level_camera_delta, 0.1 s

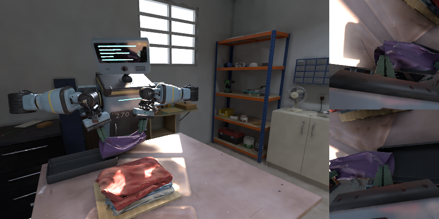R -302 315 771, 19 97 12, -78 23 -58, 2. L -136 319 894, -17 98 -12, -79 -21 -58, 3. Base. Camera 1330, 0 22 98, 100 2 0

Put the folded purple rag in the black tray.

R470498490501502500498 L472499488499502501499 B500500500
